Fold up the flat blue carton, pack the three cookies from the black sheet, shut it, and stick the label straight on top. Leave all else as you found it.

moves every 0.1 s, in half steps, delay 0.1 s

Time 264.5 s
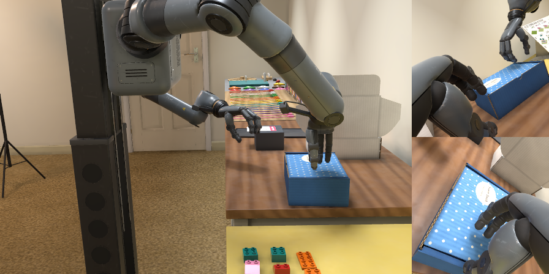C514 R569585517498600494530506595044t517517623i526578625m506576624r485576621e511488451 L529584599535578449426557536044t517483624i526424625m506421625r485423621e415533658

R556476544507498497500t500503500i500495500r500496500 L487502604511472494500t500497500i500502500m500502500e437480436
R556476546507496497500t500503500i500495500m500495500r500495500 L487502604511474494500t500501500i500501500r500502500e449484439
R551476543t500503500i500495500 L485502603511474494500t500499500i500501500m500501500r500502500
R544480535504498499500t500504500i500496500 L483502603511472494500t500495499i500503499r500503500
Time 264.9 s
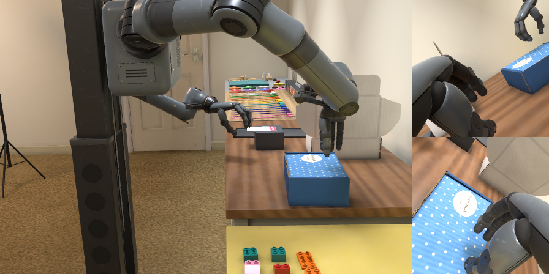C514 R580580525499600498528502596036t517520623i526573625m506572624r485572621e516490456 L526584619546580462423557527038t517480624i526426625m506424625r485425621e405529648

R526488522t500501500i500499500m500499500 L484502601509472494500t500499500i500501500m500504500
R511496508t500505500i500497500m500498500 L486500601509472494500t500497500i500502500m500501500r500502500
Rt500499500i500500501m500501500 L486500601511472494500t500501500i500500501m500501500
Rt500505500i500497500m500499500 L486502599511474494500t500499500m500501500r500502500
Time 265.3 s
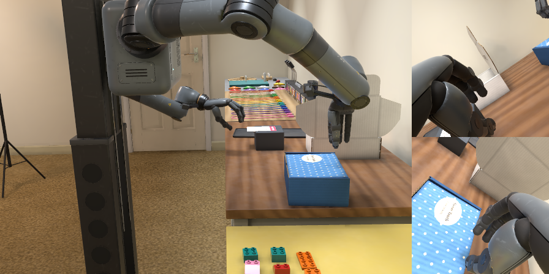C514 R586577531499600500527500596030t517523623i526570625m506569624r485570621e520491460 L523584642556580479421559515034t517478623i526428624m506427625r485427621e400529637

Rt500499500i500501500m500501500 L489502584509478496500t500495499i500503499m500503499
Rt500500501i500500499 L493502564507482497500t500501500i500501500m500501500
Rt500499500i500501500 L497500536505490497500t500497500i500504500m500501500
L498500512502496498500t500502501i500500501
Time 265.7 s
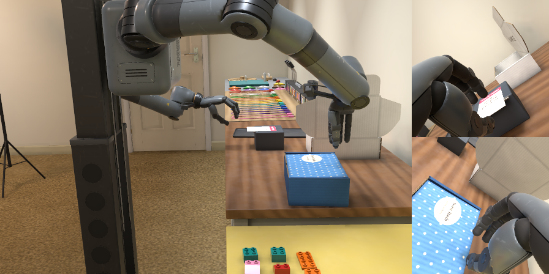C514 R586577531500600500527500596028t517524624i526569624m506569624r485570621e520491460 L521585662561579495421561505030t517476623i526429625m506428624r485429621e400532631

Lm500501500
L500500498i500499500m500501500
Lt500501500
hold
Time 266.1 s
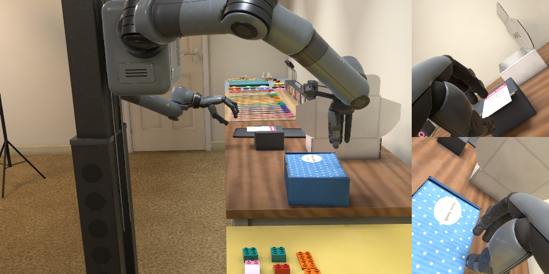C514 R586577530500600500527500596028t517525623i526569625m506569624r485570621e520491460 L521585662561579496421562505031t517477624i526430625m506429624r485429621e400532631

L504506499499500494500m500501500
L514518501500500480500
L522530500499500465500t500499500r500501500
L527536499498500459500
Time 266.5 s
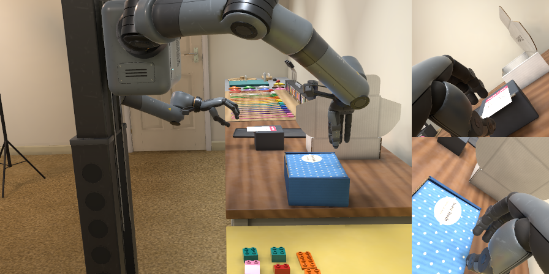C514 R586577531500600500527500596028t517525623i526569625m506569624r485570621e520491460 L523587662569572496428569505031t517477624i526430625m506430624r485429621e402537627

L527536497498500461500i500501500m500501500
L529536498497500463500t500499500
L531528500498500471500i500502500m500499500r500502500e551544500
L535516499499500484500t500494499i500504499m500501500e533526519
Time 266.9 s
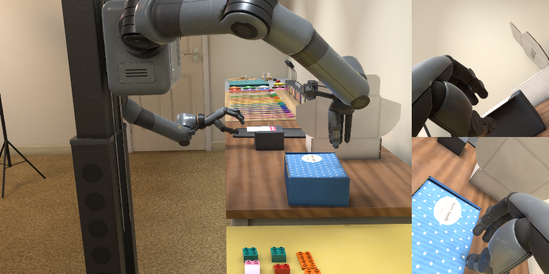C514 R586577531500600500527500596028t517525623i526569625m506569624r485570621e520491460 L529594662587549494451587503029t517476624i526431625m506431624r485430621e415552619

L537508499499500494500t500498500i500503500e519512526
L537504497t500498500m500501500r500503500e513506529
L529502498500500500500t500495499i500503499m500501500r500505500e508502522
Lt500497500i500504500m500504500e504500511
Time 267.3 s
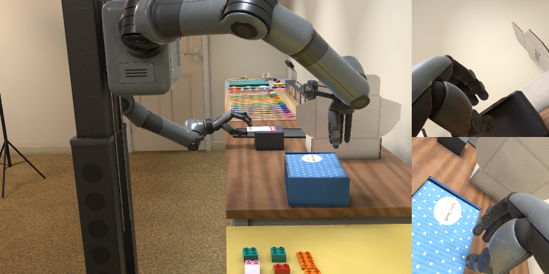C514 R586577531500600500527500596028t517525623i526569625m506569624r485570621e520491460 L537595661590544494456590503024t517473624i525434625m506431624r486433621e421556624

Lt500496500i500505500r500505500
Lm500504500r500505500
Lt500497500i500505500m500504500r500505500
Lt500497500i500505500m500504500r500505500
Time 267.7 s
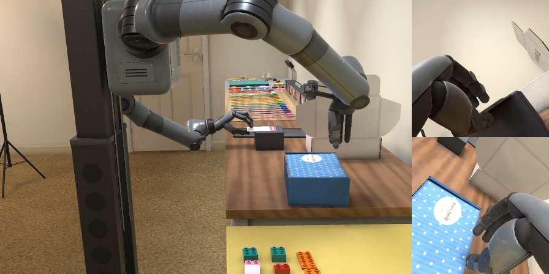C514 R586577530500600500527500596028t517525623i526569625m506569624r485570621e520491460 L538595661590544494456590503015t517469623i525439625m506435624r486440621e421556625

Lt500496500i500505500m500505500r500505500
Li499505500m500505500r500506500
Lt500496500i499505500m500505500r500505500
Lt500496500i500505500m500505500
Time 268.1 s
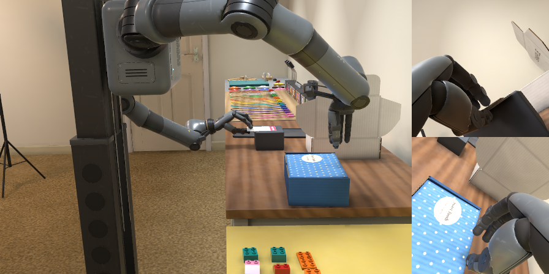C514 R586577531500600500527500596028t517525623i526569625m506569624r485570621e520491460 L538595661590544494456590503005t517465623i524445625m506441624r487446621e421556625

Lt500496500m500505500
Lt500501500i500501499m500505500
Lt500496499i500505499m500500499r500504500
Lt501490497i499508497m500500499
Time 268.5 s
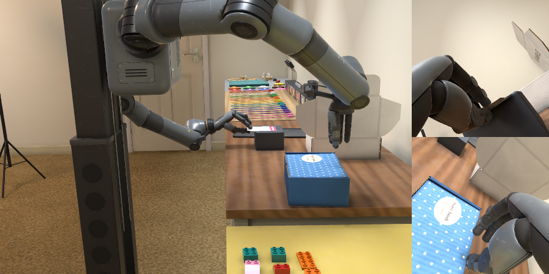C514 R586577531500600500527500596028t517525623i526569625m506569624r485570621e520491460 L538595661590544494456590503001t517464624i524447625m506447625r487448621e421556625

Lt502484494i499510496m500501498
Lt502483494i499510496m500503499r500504498
Li499511496r500505498
hold
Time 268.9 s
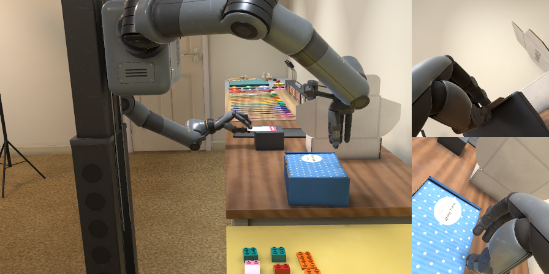C514 R586577530500600500527500596028t517525623i526569625m506569624r485570621e520491460 L538595661590544494457590503000t517462623i524448625m506447623r487449622e421556625

Lr500505498
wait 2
Le504504493
L502502500e511512478
Le517516467
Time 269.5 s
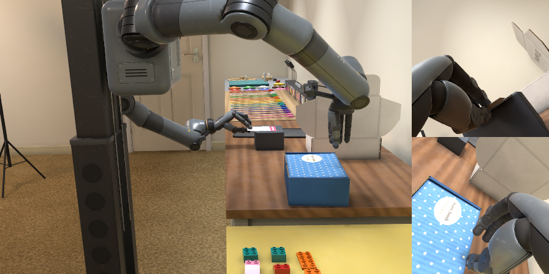C514 R586577530500600500527500596028t517525623i526569625m506569624r485570621e520491460 L538595661590543494457590503000t517462623i524448625m506447623r487450622e422557624

Le522518462
L502494500
L502480500
L500464500500500502500e478486506
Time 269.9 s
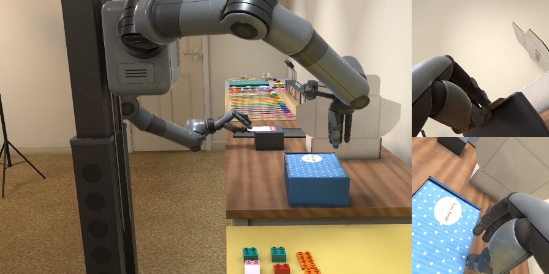C514 R586577530500600500527500596028t517525623i526569625m506569624r485570621e520491460 L538594661590544494456590503000t517462623i524449625m506448623r487450622e424559618

L496454501499500504500
L491444502500500510500
L487434502502500521500
L487430495503502527500t502488496m500504498
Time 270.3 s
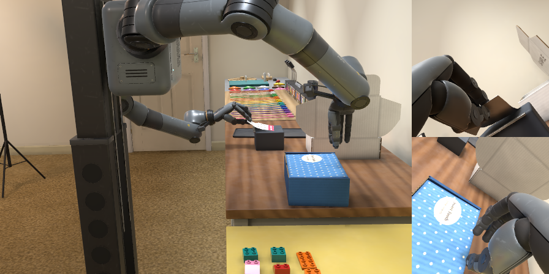C514 R586577531499600500527500596028t517525623i526569625m506569624r485570621e520491460 L537583662587549494451587503000t517460623i524449625m506446624r487454620e416553621

L491434486501508525500
L496448471500514518500
L504466452497524514500
L509480436496532509500
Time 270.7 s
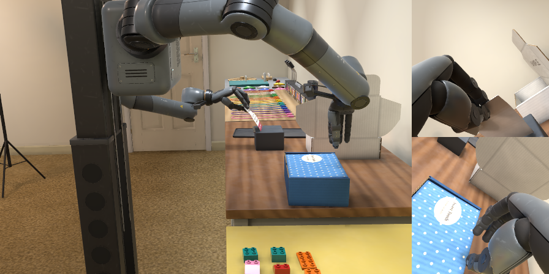C514 R586577531500600500527500596028t517525623i526569625m506569624r485570621e520491460 L535571657576564488437577509000t517460623i524449625m506446624r488454620e407541633

L513488427495538505500
L516492422495540503500
L516494420495542503500
L516494420495542505500
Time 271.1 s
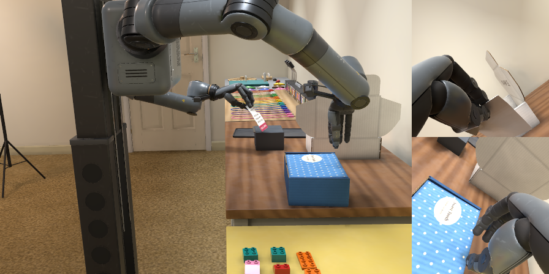C514 R586577531500600500527500596028t517525623i526569625m506569624r485570621e520491460 L538569642568566469437575522000t517460623i524449625m506446624r488454620e409538644

L516494420495540505500e549500563
L516496420495538503500
L518496418495534503500
L521494414495528503500
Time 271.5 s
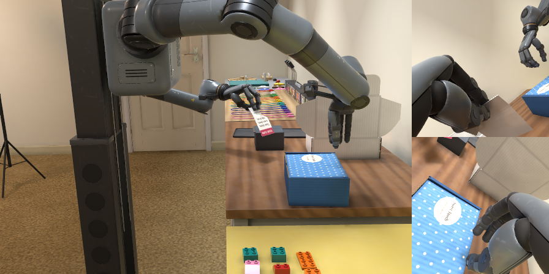C514 R586577531500600500527500596028t517525623i526569625m506569624r485570621e520491460 L541568621552567446445574539000t517460623i524449625m506446624r488454620e422538660

L522496413498520502500t503489496m500505497
L522498409498512500500
L525498405498502498500
L527498404500490498500
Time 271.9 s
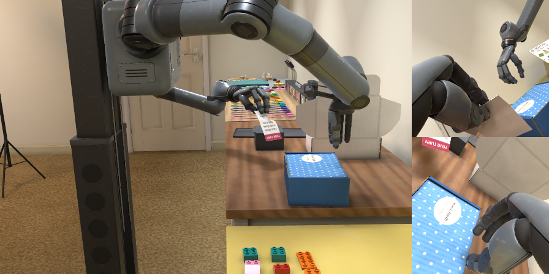C514 R586577531500600500527500596028t517525623i526569625m506569624r485570621e520491460 L545567604543566439450574544000t517460623i524449625m506447624r488454620e430541664

L530500400503480496500
L531500396503472495500
L533500396503466495500
L533500396503464495500
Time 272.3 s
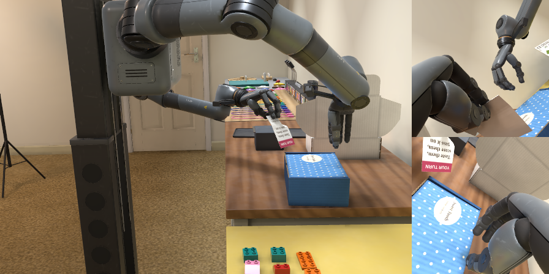C514 R586577531500600500527500596028t517525623i526569625m506569624r485570621e520491460 L553568580554565447445575537000t517460623i524449625m506447623r488454620e438554654

L533500394505464493500e518566387
L533500394505464493500e510558359
L534500393503464495500e509542345
L534500393503466495500e533530374
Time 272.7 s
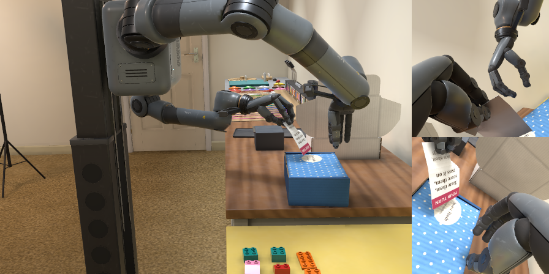C514 R586577531500600500527500596028t517525623i526569625m506569624r485570621e520491460 L560568561567564463441576526000t517460623i524449625m506447623r488454620e441565634

L535500395503466495500e573526421
L531502406503470495500e594520447
L525502425503476496500e589512461
L516502450503484496500e564504474
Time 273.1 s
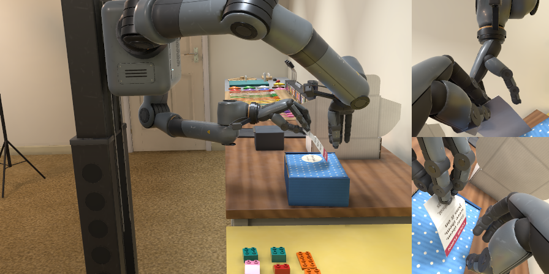C514 R586577530500600500527500596028t517525623i526569625m506569624r485570621e520491460 L567569539576562483439578512000t517460623i524449625m506447623r488454620e454570614

L506500479e531502488
L499498496500498500500e507500497
hold
hold
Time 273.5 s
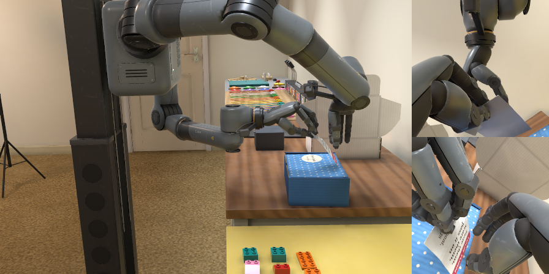C514 R586577530500600500527500596028t517525623i526569625m506569624r485570621e520491460 L569569532578561489439579508000t517460623i524449625m506447623r488454620e462571610

L502518502496496497500e518502514
L502534502493492495500e535502521
R498502500 L495542503495492497500e525502517
L489540504496494499500
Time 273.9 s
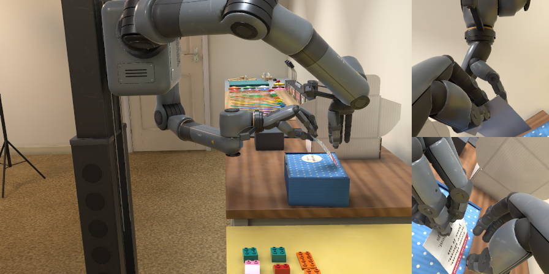C514 R586577530500600500527500596028t517525623i526569625m506569624r485570621e520491460 L569572533580560490440580504000t517460623i524449625m506447623r488454620e466571612

R498502500 L481538504
L479534502
R498502500 L481532502
R498504502 L485530503
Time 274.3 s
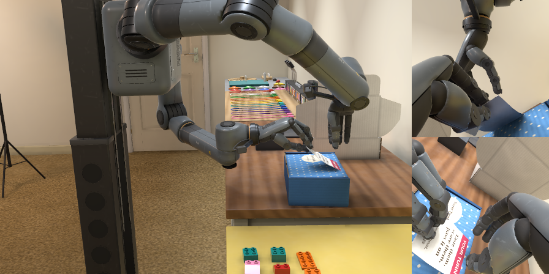C514 R586577530500600500527500596028t517525623i526569625m506569624r485570621e520491460 L566580533580559491441581501000t517460623i524449625m506447623r488454620e466571615

R491520502 L485530503
R483534503 L485526501
R479544502 L492516500
R481542502
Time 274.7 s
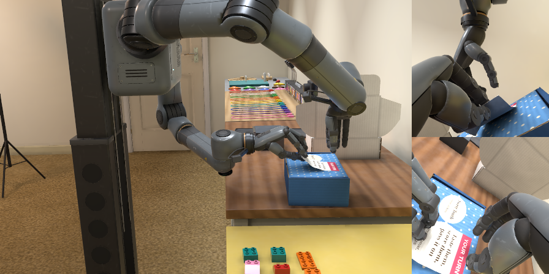C514 R583583531499600500527500596028t517525623i526569625m506569624r485570621e520494460 L563587534580559491441581501000t517460623i524449625m506446623r488454620e466571616

R485540501 L500500500500500500500
R493534503
R498522502
hold
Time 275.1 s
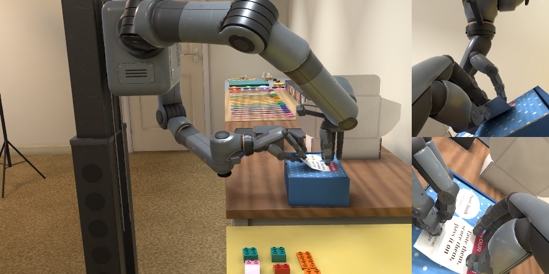C514 R581591531499600500527500596028t517525623i526569625m506569624r485570621e520499460 L563587534580559491441581502000t517460623i524449625m506446623r488454620e466571616

hold
hold
hold
hold
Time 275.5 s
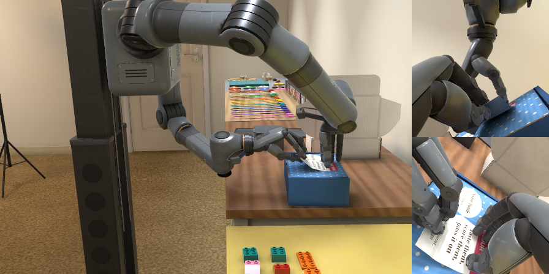C514 R581591531500600500527500596028t517525623i526569625m506569624r485570621e520499460 L563587534580559491441581502000t517460623i524449625m506446623r488454620e466571616

R500510500
R500522500
R500522500
R500522498m500501501
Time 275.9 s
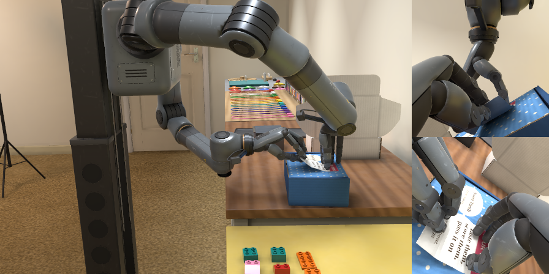C514 R581592531500600500527500596028t517524623i525569625m506569624r485570621e520500460 L563587534580559491441581501000t517460623i524449625m506447623r488454620e466571616

L502502500
R498522498i500501500
hold
Ri500502500m500502501
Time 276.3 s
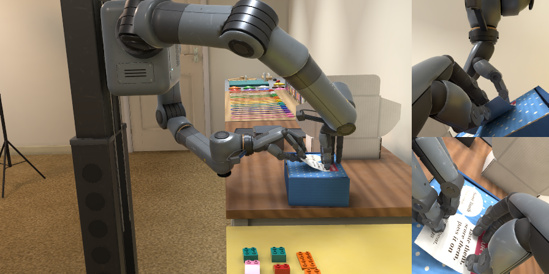C514 R581593531500600499527501596028t517524623i525568624m506568624r485570621e520500461 L562587534580559491441581501000t517460623i524449625m506447623r488454620e466571617

Lt502492498i499508497m500504498
R498524498 Lt501497499i500503499m500501499
Lt500501500i500499500m500499500r500499500
Lt500501500i500499500m500498500r500498500
R498522498t499501501i500501501m500503502 Lt500502500i500497500m500498500r500497500
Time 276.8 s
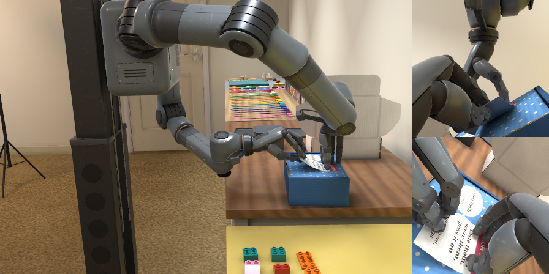C514 R581593531500600499527501596029t517524623i526569624m506568624r485570621e521500461 L562587534580559491441581501000t517461623i524448625m506446623r487454620e466571617

Lt500502500m500497500r500497500
Lt500506500i501493500m500494501r499493500
R498522498t499501500 Lt500509500i501491500m500494501r499491500
Rt499501500i500502500m500504501 Lt500509500m500495501
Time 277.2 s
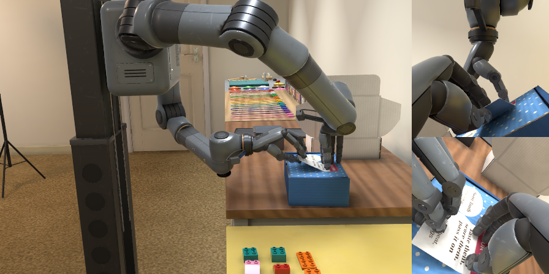C514 R581592531500600499528501596028t517524624i526569625m506568625r485570621e520500461 L562587534580559491441581501007t517466623i524443625m506441624r487448620e466571617

R498522498502498500500 Lt500508500r499491501
hold
R498520498 Lm500499500
Rt499501500 Lr500498500
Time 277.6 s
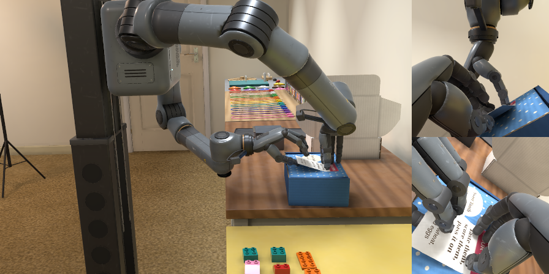C514 R581592531500600499527501596029t517524624i526570625m506569625r485570621e520500461 L563587534580559491441581501020t517474623i525437625m506438624r486438621e466571617

Ri500499500 Lt501500500r500499500
Lt501499500
Lt501498500
Lt501498500
Lt500498500
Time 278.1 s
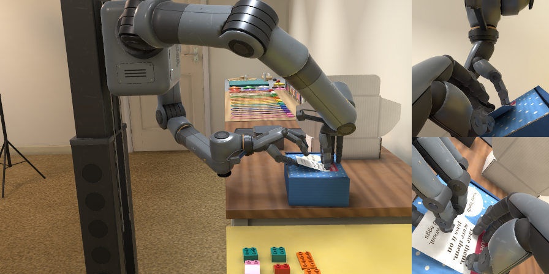C514 R581592531500600499527501596029t517524624i526570625m506569625r485570621e520500461 L562587534580559491441581501020t517474623i525437625m506437624r486437621e466571617

Lt500498500
Ri500499499 Lt500498500
hold
Ri500499500 Lt500498500
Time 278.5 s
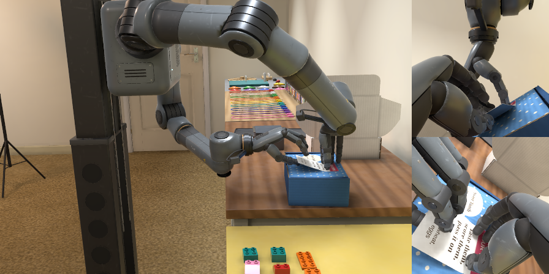C514 R581592531500600499527500596029t517524624i526570625m506569625r485570621e520500461 L562587534580559491441581501018t517472623i525437625m506437624r486437621e466571617

hold
hold
Rt499500499
L496502499
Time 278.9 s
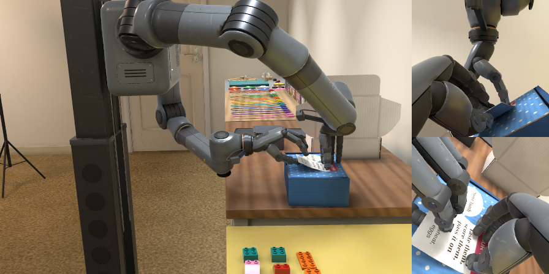C514 R581592531500600499527500596028t517524624i526569625m506570625r485570621e520500461 L562587534580559491441581501016t517470623i525437625m506437624r486437621e466571617

L489502502t500501500
R500520498i500501500 L479500502t500501500
Rt499500500m500502501 L465498503t500501500
Rt499504500i500498500m500500501 L448498506
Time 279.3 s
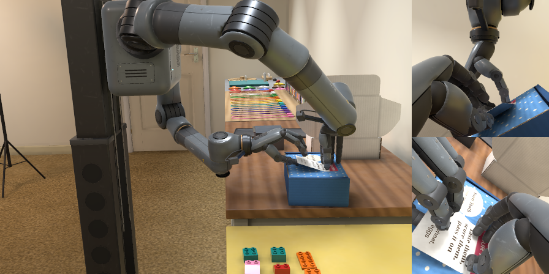C514 R581593531500600500527500596029t518524623i525568625m506569624r485570621e520500460 L561587534580559491441581501017t517470624i525437625m506437624r486437621e465571617

Rt500508499i500496499m500498500 L445502509t500499500
R498520498t500509499i500495499 L445502507
Ri500497499 L454502505
Rt500507499 L475502503
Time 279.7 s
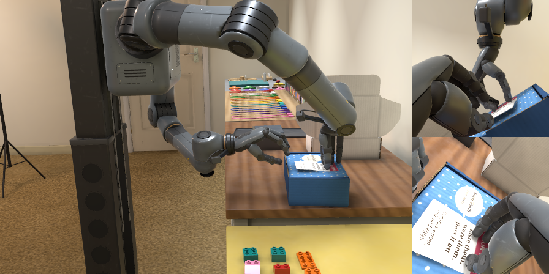C514 R581593531500600500527500596026t517524623i525565624m506569624r485570621e520500460 L548587536580559491441581502017t517470624i525437625m506437624r486437621e457570621

R500522500t500505499i500501500
Rt500503500i500502501 L504502501
Rt500502500i500503501m500500501
Rt500501500
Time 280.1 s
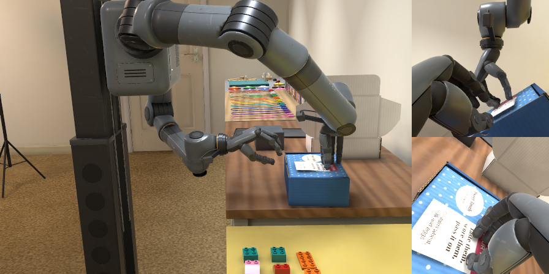C514 R581593531500600499527500596025t517525623i525565624m506567624r485570621e520500461 L544587536580559491441581502016t517470624i525437625m506437624r486437621e455570623

Ri500502500
Rt500501500i500502500m500502500 L506504499
Rt499501501
L506504501
Rt500503500i500500501m500500501
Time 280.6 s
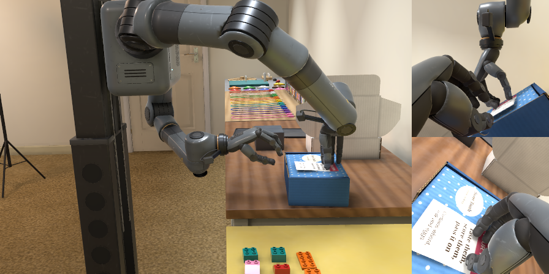C514 R581593531500600499527501596027t517525623i525567624m506569624r485570621e521500461 L545587536580559491441581501016t517470624i525437625m506437624r486437621e455570622

Rt500504499i500499500
Rt499500500i500502500m500501500 L504502499
R498522498m500502500
Rt499500501i500503501m500502501
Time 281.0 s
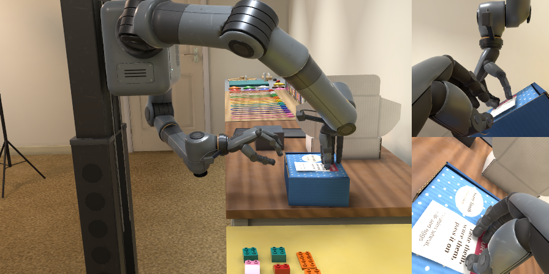C514 R581593531500600499527501596027t517524623i525568624m506569624r485570621e520500461 L545587536580559491441581501016t517470624i525437625m506437624r486437621e455570622

hold
Ri500502501 L496514497503504507500
Ri500503500m500502501 L489530496505508513500
R498522498 L487546495507508516500
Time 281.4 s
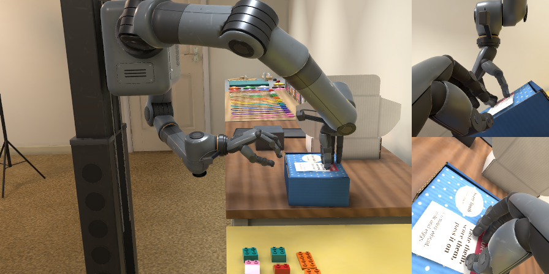C514 R581592531500600499527501596028t517524624i525569625m506569624r485570621e520500461 L543590536577563490437578505016t517470624i525437625m506437624r486437621e454570623

L493552495507506518500
Rt498500500 L501548494505504517500
Ri500499500 L511540496504502513500
Rm500503501 L521526498
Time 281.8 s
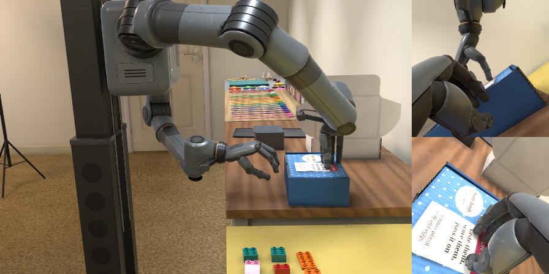C514 R581592531500600499527501596029t517524623i526571625m506569624r485570621e521500461 L542600535570571490430570510016t517470624i525437625m506437624r486437621e454570622

Ri500498500 L527514497
L521506498500500502500
hold
Rt498500501
